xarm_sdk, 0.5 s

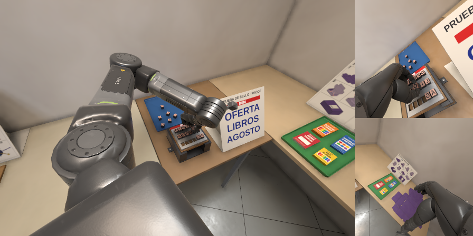R 539 -216 647, 0 0 -100, 100 0 0, 96, tips 15 -12 123, 21 106 124, 4 106 125, -13 107 122, -28 104 102. L 343 339 134, 1 0 -100, -24 -97 -1, 4, tips 15 -34 124, 16 -61 125, 6 -45 63, -10 -42 56, -22 -41 51. Base. Head 52 47. Camera 41 64 622, 42 54 -73, 79 -61 0
right.set_servo_cartesian([538.9, -216.2, 646.5, 180.0, 0.1, 90.0])
right.set_gripper_position(850)
right.move_thumb(14.9, -12.0, 123.1)
right.move_index(21.1, 105.6, 124.2)
right.move_middle(3.9, 106.3, 125.3)
right.move_ring(-12.6, 106.7, 121.6)
right.move_little(-28.2, 104.3, 102.2)
left.set_servo_cartesian([343.4, 338.8, 133.7, -179.6, -0.6, -14.0])
left.set_gripper_position(39)
left.move_thumb(15.1, -33.6, 123.8)
left.move_index(16.1, -61.3, 124.9)
left.move_middle(6.4, -44.7, 62.6)
left.move_ring(-9.8, -41.9, 55.9)
left.move_little(-21.8, -41.5, 51.0)
base.move(0.0, 0.0, 0.0)
head.move(52.3, 46.6)

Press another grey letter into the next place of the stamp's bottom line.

right.set_servo_cartesian([538.9, -216.5, 646.4, 179.9, 0.0, 90.0])
left.set_servo_cartesian([330.0, 312.7, 124.1, -180.1, -0.2, -13.6])
left.set_gripper_position(0)
left.move_thumb(16.1, -46.3, 119.5)
left.move_index(17.8, -49.5, 121.0)
left.move_middle(6.4, -45.4, 62.2)
left.move_ring(-10.6, -43.3, 55.4)
left.move_little(-21.5, -41.5, 50.9)
base.move(-0.1, 0.0, 0.0)
